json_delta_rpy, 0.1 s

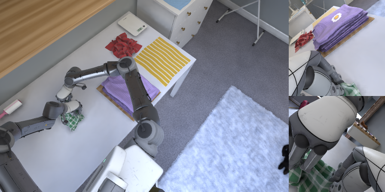R 654 -116 90, 0 14 -99, 1 99 14, 0, tips 17 39 135, 25 52 135, 9 54 135, -11 51 132. L 551 -115 90, 0 10 -100, 1 100 10, 0, tips 17 -41 135, 25 -55 136, 8 -56 137, -12 -52 132. Base. Camera 51 -51 1250, 21 -36 -91, -75 -66 9

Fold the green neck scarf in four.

{"right": {"position": {"x": 0.0, "y": -5.6, "z": -5.4}}, "left": {"position": {"x": -0.2, "y": -4.9, "z": -5.9}, "rotation": {"roll": 0.9, "pitch": -0.3, "yaw": 0.0}}}
